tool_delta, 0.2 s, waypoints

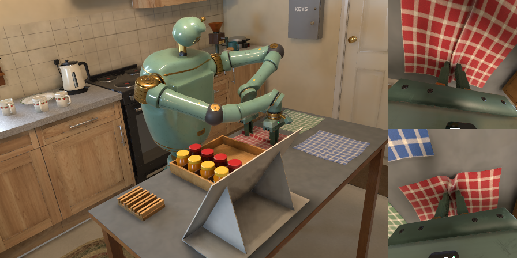R 311 703 1375, 0 100 1, -71 1 -70, 17. L 211 703 1488, 1 100 -1, -71 1 -70, 16. Base. Camera 716, -4 40 91, 100 9 0

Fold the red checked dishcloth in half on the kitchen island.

R500500503500500500497 L500500502500500500497
